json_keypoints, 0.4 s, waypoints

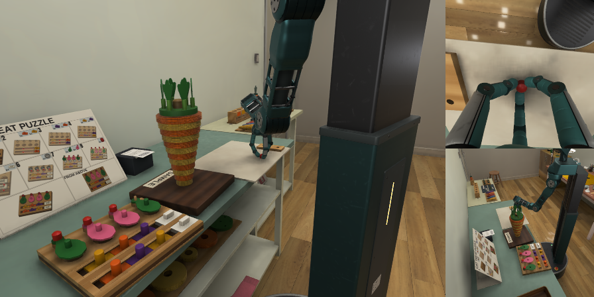R 421 -278 785, 0 0 -100, 9 100 0, 17, tips 0 -13 153, 16 10 153, -16 9 153. Base. Camera -342 603 1185, 72 -62 -30, -66 -75 -3
{"arm": {"points": [420.8, -278.7, 904.7, 419.3, -296.6, 784.6, 422.5, -259.9, 784.8], "thumb": [0.0, -13.2, 153.1], "index": [16.5, 9.5, 153.0], "middle": [-15.5, 9.0, 152.9]}, "base": [0.0, 0.0, 0.000]}

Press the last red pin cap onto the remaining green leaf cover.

{"arm": {"points": [418.5, -270.9, 945.3, 417.7, -284.5, 825.3, 419.4, -256.3, 825.4], "thumb": [0.0, 10.5, 137.9], "index": [-13.3, -7.4, 131.0], "middle": [14.3, -8.0, 130.8]}}
